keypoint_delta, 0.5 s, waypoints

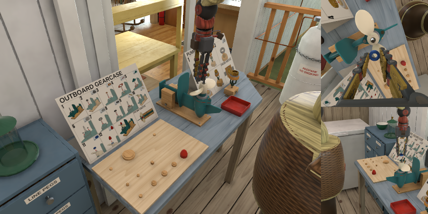R 167 493 906, -1 100 -1, 42 0 -91, 28. Base. Camera 764, 0 60 80, 100 0 0

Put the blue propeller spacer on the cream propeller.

R530503518504499497500499505 B500500500
